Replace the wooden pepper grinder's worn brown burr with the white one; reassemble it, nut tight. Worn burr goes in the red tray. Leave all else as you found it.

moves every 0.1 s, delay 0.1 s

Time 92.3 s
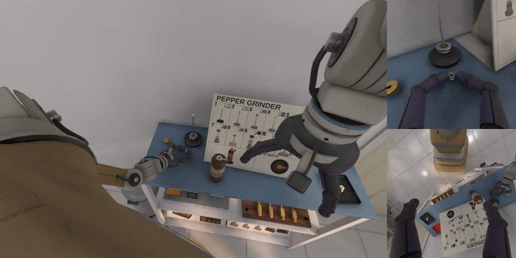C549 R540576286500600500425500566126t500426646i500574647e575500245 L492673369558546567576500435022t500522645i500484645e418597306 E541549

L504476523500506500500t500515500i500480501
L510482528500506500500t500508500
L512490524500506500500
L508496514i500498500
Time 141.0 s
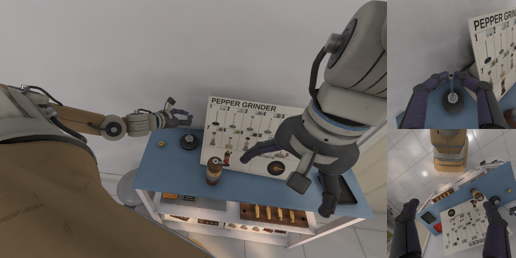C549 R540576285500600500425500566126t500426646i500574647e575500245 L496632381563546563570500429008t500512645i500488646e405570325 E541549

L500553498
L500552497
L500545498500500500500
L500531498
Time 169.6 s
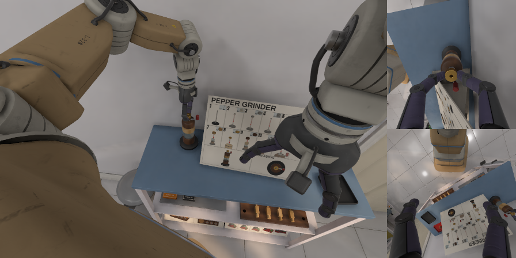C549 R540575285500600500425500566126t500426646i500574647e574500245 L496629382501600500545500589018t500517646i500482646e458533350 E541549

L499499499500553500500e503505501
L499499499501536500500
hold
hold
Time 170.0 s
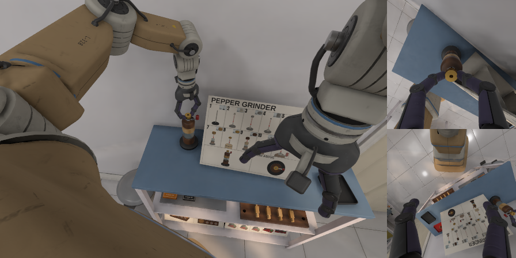C549 R540575285500600500425500566126t500426646i500574647e574500245 L496630382501600500588500548018t500517646i500482646e458534350 E541549

L499498499500500501500
hold
hold
L499499498500497500500t500488496i500517494
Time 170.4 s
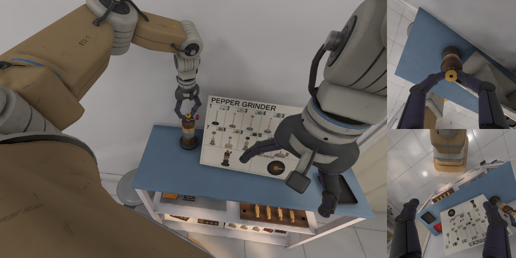C549 R540575285500600500425500566126t500426646i500574647e574500245 L496630382500600500589500546018t500517646i500482646e459534350 E541549

L499499499500494500500t500496499i500506498
L499498499500487500500t500501500i500499500
L499498499501478500500t500503500i500497500
L499496498501463500500t500505500i500496500
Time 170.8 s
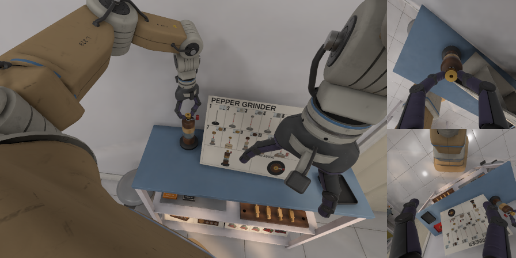C549 R540575285500600500425500566126t500426646i500574647e574500245 L496629382500600500582500557022t500519646i500481647e458535350 E541549

L499493498500451500500
L500494497500446500500
L500496497500444500500
L500498497500444500500t500501500i500499500e503504501
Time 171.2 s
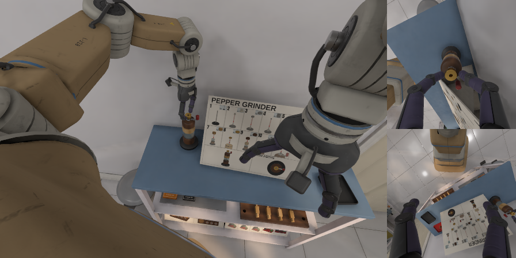C549 R540575285500600500425500566126t500426646i500574647e574500245 L496628382500600500527500596029t500523646i500478647e457537350 E541549

L500498498500444500500
L500498498500446500500e504501499
L499498498500444500500e504499500
L500498497500444500500
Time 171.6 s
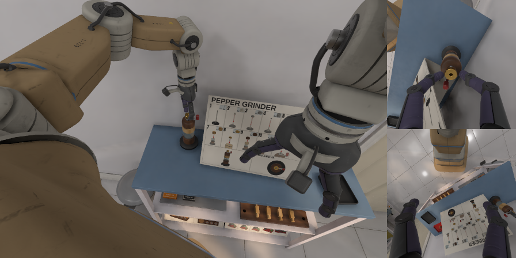C549 R540575285500600500425500566126t500426646i500574647e574500245 L495628382500600500448500585031t500524646i500477647e457537350 E541549

L500498497500445500500e504501500
L500498497500444500500
L500498498500444500500e505499500
L499499498500443500500e504499499
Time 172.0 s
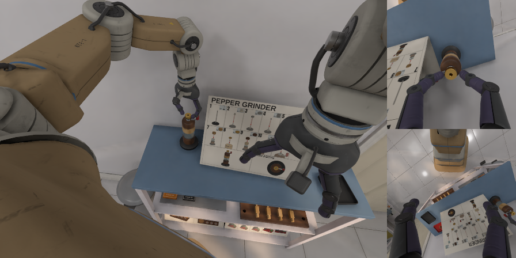C549 R540575285500600500425500566126t500426646i500574647e574500245 L496628381500600500402500522031t500524646i500477647e457538350 E541549

L500497498500444500500
L500498497500445500500e503501499
L499499497500445500500
L499498498500445500500e503500499
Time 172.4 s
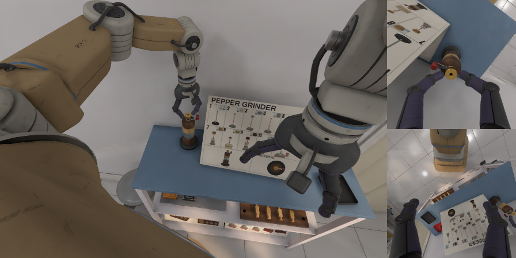C549 R540574285500600500425500566126t500426646i500574647e574500244 L496627381500600500417500444031t500524646i500477647e457537350 E541549

L499498498500444500500
L501501498501444500500
L500504498500448500500
L499502498500467500500
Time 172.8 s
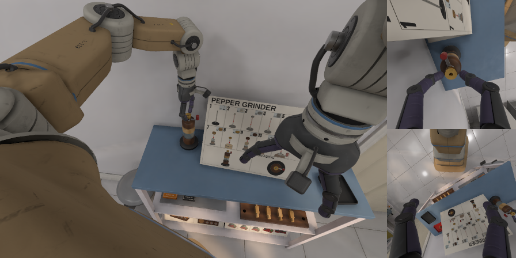C549 R540575285500600500425500566126t500426646i500574647e574500245 L496629381500600500483500401031t500524646i500477647e457540350 E541549

hold
L500498497501498500500
hold
hold
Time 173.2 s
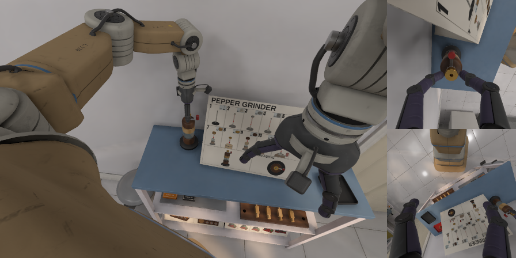C549 R540575285500600500425500566126t500426646i500574647e574500245 L496629381500600500503500400031t500524646i500477647e456541350 E541549

L500498498500503500500t500495500i500505500
L500498498500505500500
L500498498500505500500t500495500i500505500
L500498498500505500500t500494500i500501500
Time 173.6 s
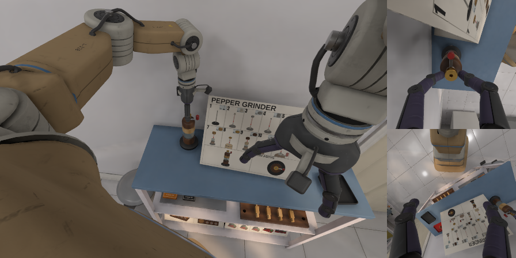C549 R540575285500600500425500566126t500426646i500574647e574500245 L496629381500600500499500400024t500520646i500480647e457541350 E541549

L500498498500505500500t500496498i500506498
L500498498500510500500t500491496i500514495
L500498498500527500500t500486494i500522491e505495500
L500498498500545500500t500485494i500523490
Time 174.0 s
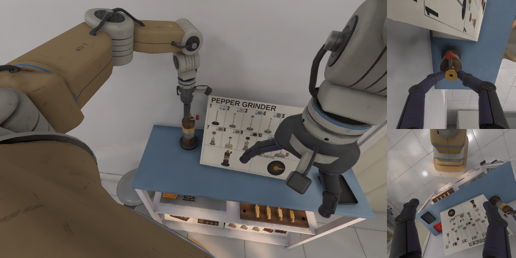C549 R540575285500600500425500566126t500426646i500574647e574500245 L496629381500600500490500401021t500518646i500481647e457541350 E541549

L500498498500554499500i500522491
L500498497500556499500
L500497497500557500500e506491499
L500498497500556500500
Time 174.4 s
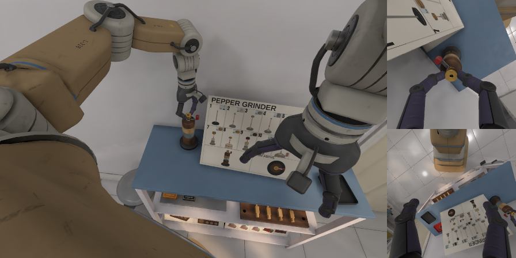C549 R540575285500600500425500566126t500426646i500574647e574500244 L496629381500600500420500440019t500517646i500482646e457536350 E541549

L500497498500557500500
L500497497500557500500
L499498497501557500500
L499498497501557500500e502499500
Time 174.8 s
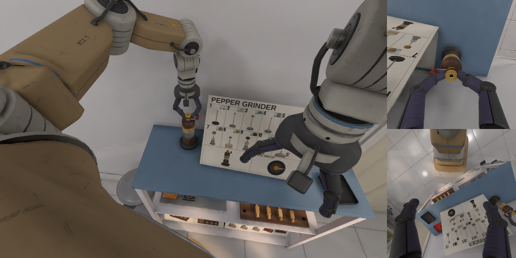C549 R540575285500600500425500566126t500426646i500574647e574500244 L496629381500600500400500508019t500518646i500482646e458534350 E541549

L499497497500556500500e502505500
L499498498500557500500
L499498498500557500500
L499497497500557500500e504502499
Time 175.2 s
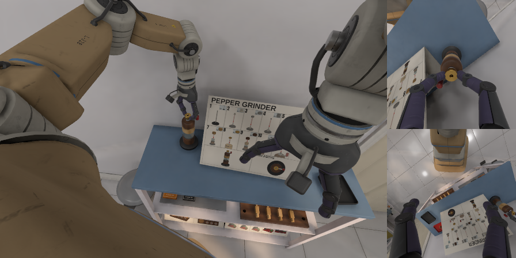C549 R540575285500600500425500566126t500426646i500574647e574500244 L496630381500600500447500585019t500518646i500482646e458533350 E541549

L499497497500557500500
L499498498501555500500e503503499
L499498498501556500500e502503501
L499497498500556500500
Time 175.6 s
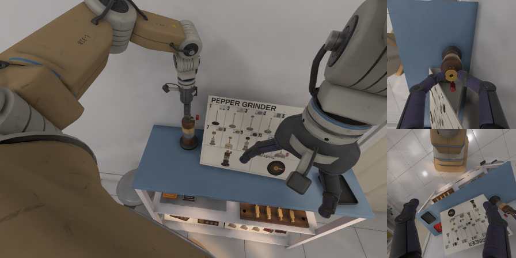C549 R540575285500600500425500566126t500426646i500574647e574500244 L496629381500600500527500596019t500518646i500482646e458534350 E541549

L499497498500557500500e504501500
L499498498501554500500
L499497498501534500500e501505500
L499497498500513500500
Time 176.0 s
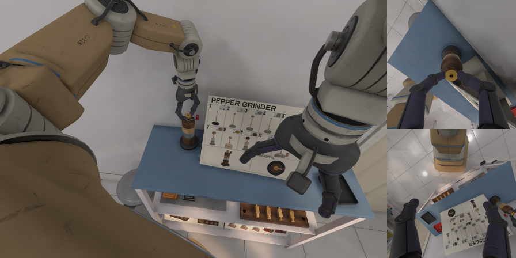C549 R540575285500600500425500566126t500426646i500574647e574500244 L496629381500600500586500551019t500518646i500482646e458534350 E541549

hold
hold
L499497498500498500500t500489496i500516494
L499497498500495500500t500496499i500506499
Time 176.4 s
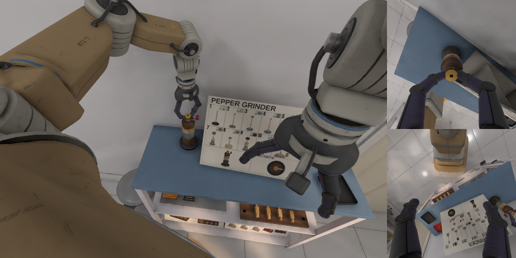C549 R540576285500600500425500566126t500426646i500574647e574500245 L496630381500600500589500546019t500518646i500483646e458535350 E541549

L499498498501488500500t500501500i500499500
L499497498501478501500t500503500i500497500
L499495498500463501500t500504499i500496499
L500493498500451500500
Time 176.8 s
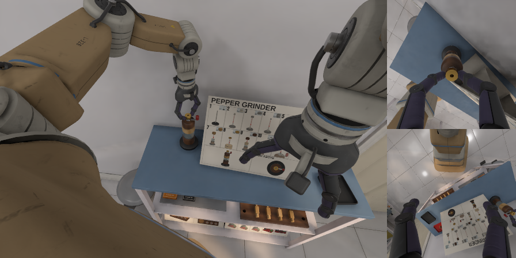C549 R540575285500600500425500566126t500426646i500574647e574500245 L495629382500600500575500566024t500521646i500481646e457536350 E541549

L500494497500445500500
L500497498500443500500t500501500i500498500e503505500
L500498498500443500500
L500498498500443500500i500499501e504501500
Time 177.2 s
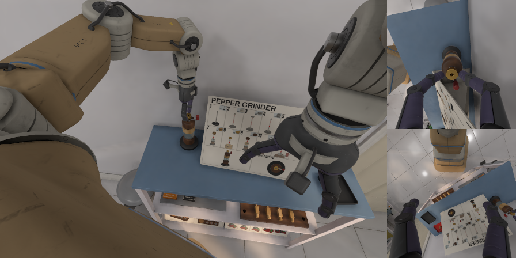C549 R540575285500600500425500566126t500426646i500574647e574500245 L496628381500600500515500599029t500523645i500478646e457537350 E541549

L500498498500444500500
L501498497500443500500e505499500
L499499497500444500500
L500498498500443500500e504500499
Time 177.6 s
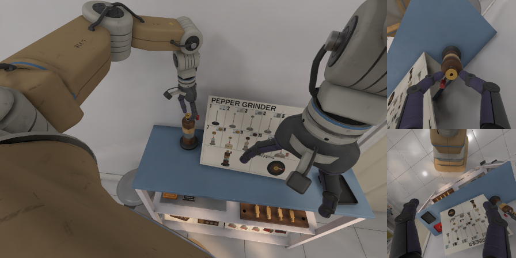C549 R540575285500600500425500566126t500426646i500574647e574500245 L496628381500600500430500571030t500523646i500477647e457538350 E541549

L499498498500443500500e504499500
L500498498500444500500
L500498498500443500500e504502500
L500498498500444500500e504500500
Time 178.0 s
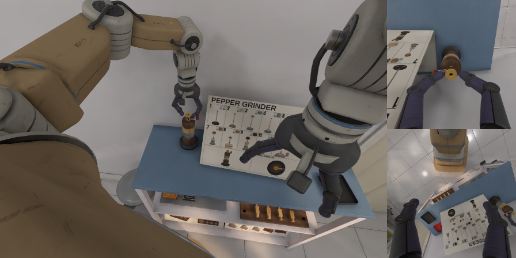C549 R540575285500600500425500566126t500426646i500574647e574500245 L496628381500600500400500496030t500523646i500477647e457537350 E541549

L500498498500444500500e504499499
L499498497500444500500e503500500
L500498498500443500500
L500499498500443500500e503505499
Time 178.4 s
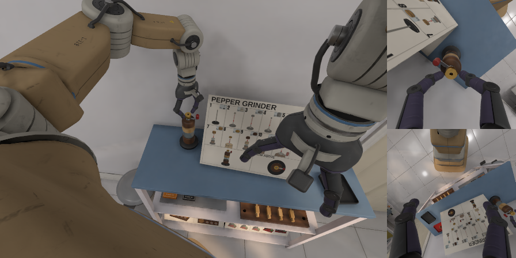C549 R540575285500600500425500566126t500426646i500574647e574500244 L496627381500600500427500431030t500523646i500477647e457537350 E541549

L499502498500443500500
L500503498501447500500
L499502497501466500500
hold
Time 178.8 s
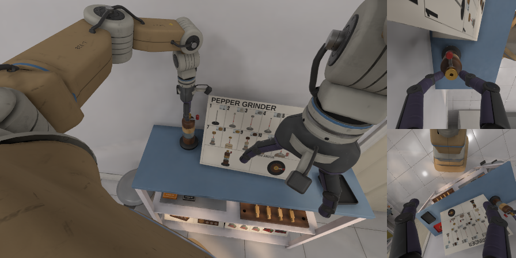C549 R540575285500600500425500566126t500426646i500574647e574500245 L496629381500600500500500400030t500523646i500477647e457540350 E541549

L500498498500498500500
hold
hold
L500498498500502500500t500496501i500505500
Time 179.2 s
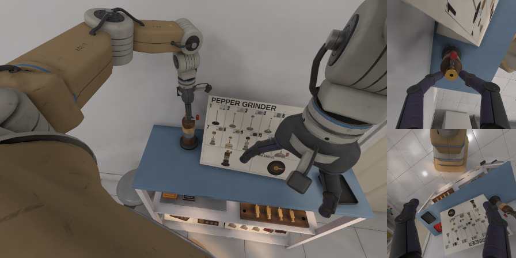C549 R540575285500600500425500566126t500426646i500574647e574500245 L496629381500600500511500401030t500523646i500477647e457541350 E541549

L500498498500504500500
L500498498500505500500t500496500i500505500
L500498498500505500500t500494500i500506500
L500499498500506500500t500494498i500508497
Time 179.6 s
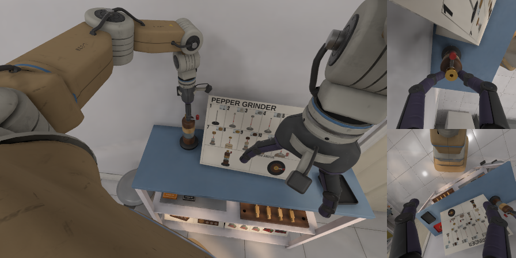C549 R540575285500600500425500566126t500426646i500574647e574500245 L496629381500600500506500400024t500520646i500480647e457540350 E541549

L499499498500510500500t500489495i500517493
L499499498501528500500t500484493i500523489
L500498498501547500500
L500497497500556500500i500522491e505492500
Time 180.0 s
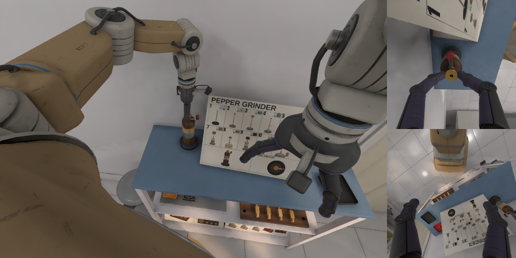C549 R540575285500600500425500566126t500426646i500574647e574500245 L496629382500600500477500403020t500518646i500482646e457539350 E541549

L500498497500558500500
L499498498500558500500
L500498498500558500500e507490500
L500498498500559500500
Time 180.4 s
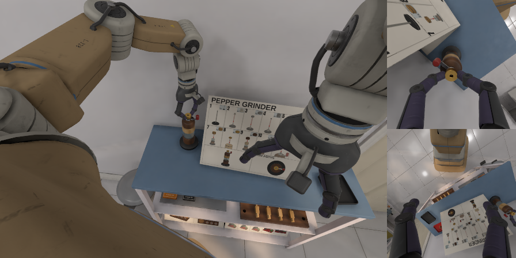C549 R540575285500600500425500566126t500426646i500574647e574500245 L496629381500600500412500452020t500518646i500482646e458535350 E541549

L500497498500558500500
L500498498500558500500e505499499
L500498498500558500500
L499498497500557500500e502504500
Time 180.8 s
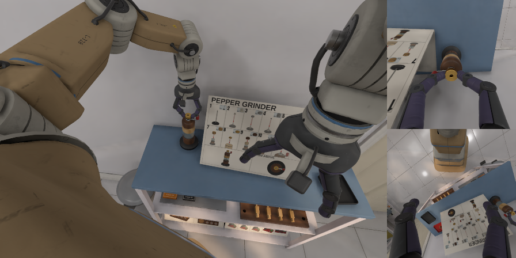C549 R540575285500600500425500566126t500426646i500574647e574500244 L496629381500600500406500534020t500518646i500482646e459533350 E541549

L499498497500558500500
L499498498500558500500e503503500
L500498498501559500500
L500498497501557500500e502502500
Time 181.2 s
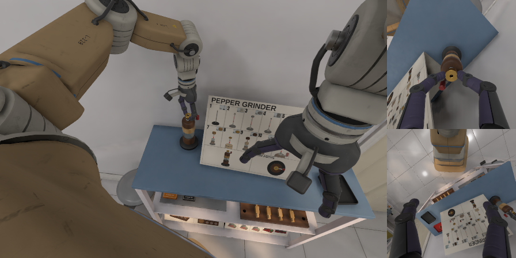C549 R540575285500600500425500566126t500426646i500574647e574500244 L496629381500600500464500593019t500518646i500482646e458533350 E541549

L500498497500557500500
L499498498500558500500e503504499
L499498498500559500500
L499498498500558500500e503502501
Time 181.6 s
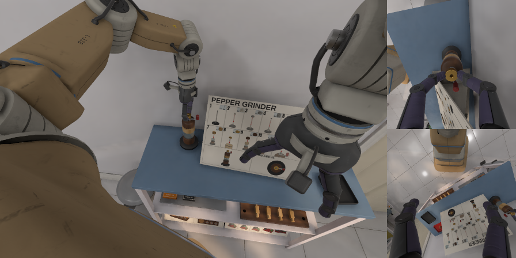C549 R540575285500600500425500566126t500426646i500574647e574500244 L496629381500600500545500589019t500518646i500482646e458533350 E541549

L500498498500554500500
L499498498500534500500e503504500
hold
hold
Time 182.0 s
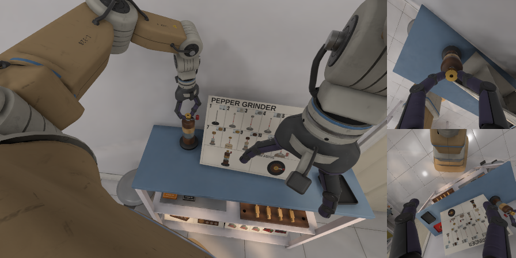C549 R540575285500600500425500566126t500426646i500574647e574500245 L496630381500600500589500546019t500518646i500482646e458534350 E541549

hold
L500498497501498500500t500492497i500511496
L500498497501495500500t500501500i500501500
L499498498500488500500t500502500i500498500
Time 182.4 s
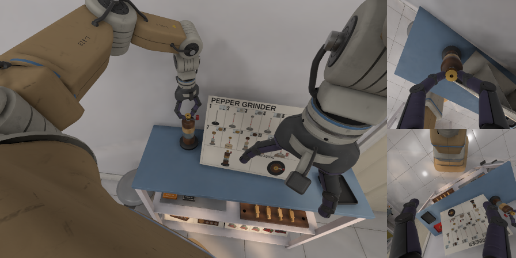C549 R540575285500600500425500566126t500426646i500574647e574500245 L496630381500600500588500548020t500519646i500482646e458534350 E541549

L500498498500478500500t500504500i500496500
L500495498500463500500
L500493498500451500500
L500494498500445500500i500498500
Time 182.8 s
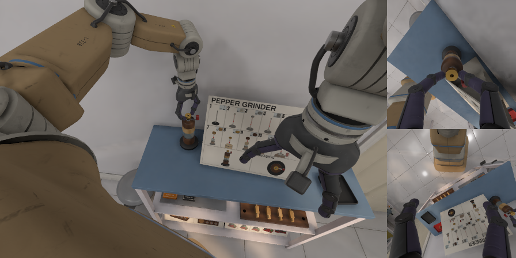C549 R540575285500600500425500566126t500426646i500574647e574500245 L496629381500600500561500579028t500523646i500479646e457536350 E541549

L500497498500443500500
L500498498500443500500e504504501
L499499497500444500500t500501500i500499500e504499501
L500498497500444500500
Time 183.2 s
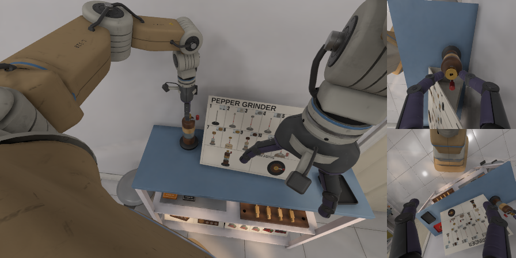C549 R540575285500600500425500566126t500426646i500574647e574500245 L496628382500600500485500599030t500523646i500477646e457537350 E541549

L500498498500442500500e505500501
L499498498499443500500
L500497498500444500500e504500500
L499498498500444500500e503500500
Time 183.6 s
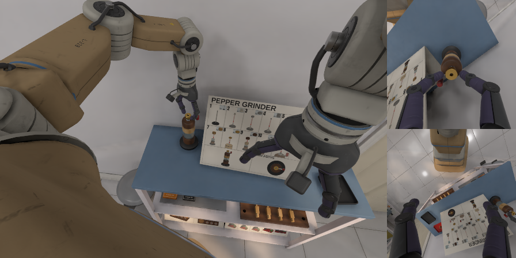C549 R540575285500600500425500566126t500426646i500574647e574500245 L496628381500600500423500563031t500524646i500477646e457537350 E541549

L500498498500443500500e504501500
L500499498500443500500e505501501
L500499498500442500500
L500498498500444500500e504501500
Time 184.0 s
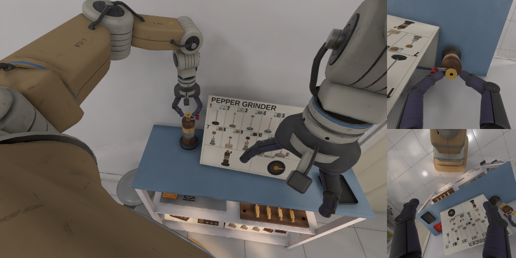C549 R540575285500600500425500566126t500426646i500574647e574500245 L496628382500600500403500476031t500524646i500477646e457538350 E541549

L499498497500444500500e503499501
L500497498500443500500
L499499498500444500500e503505501
L499502498500444500500
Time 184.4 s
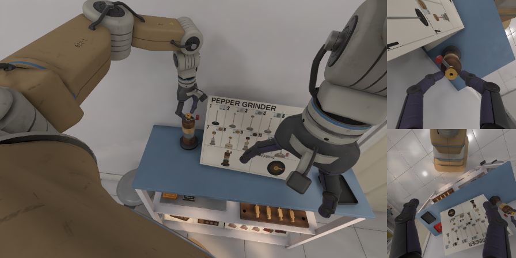C549 R540575285500600500425500566126t500426646i500574647e574500245 L496628382500600500452500413031t500524646i500477646e457538350 E541549

L500503498500446500500
L500502498500465500500
hold
hold
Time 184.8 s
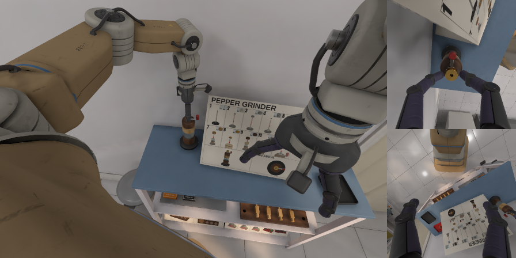C549 R540575285500600500425500566126t500426646i500574647e574500245 L496629382500600500511500401031t500524646i500477646e457541350 E541549

L500498497
hold
Lt500495500i500505500
L500498498500502500500
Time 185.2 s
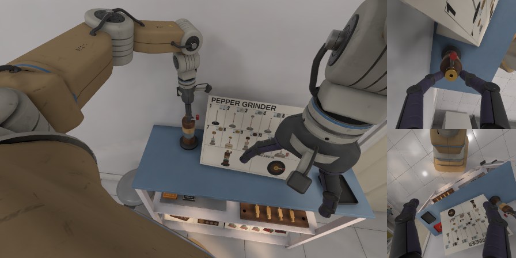C549 R540575285500600500425500566126t500426646i500574647e574500245 L496629381500600500511500401031t500524646i500477646e457541350 E541549

L499498498501504500500
L500498498501505500500t500495500i500505500
L500498498500505500500t500499500i500501500
L500498497500505500500t500494498i500509497
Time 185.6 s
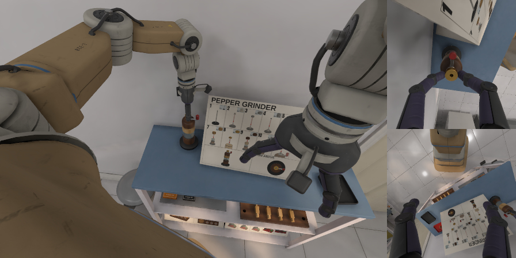C549 R540575285500600500425500566126t500426646i500574647e574500245 L496629381500600500506500400022t500519646i500481647e457541350 E541549

L500498498500510500500t500488495i500518493
L500499498500528500500t500485494i500523490
L500498498500547500500
L500498497500555500500t500485494i500522491e506491500
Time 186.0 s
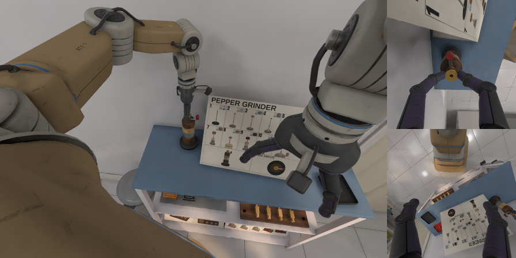C549 R540575285500600500425500566126t500426646i500574647e574500245 L496630381500600500485500401019t500518646i500482646e457540350 E541549

L500498497500557500500
L500497498500558500500
L500498498500558500500
L500498497500558500500
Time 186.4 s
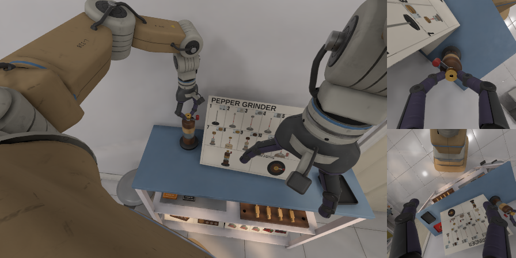C549 R540575285500600500425500566126t500426646i500574647e574500244 L496630381500600500412500453019t500518646i500482646e458536350 E541549

L499497497500557500500
L499497497500559500500
L499498497500557500500e503499501
L499498498500557500500
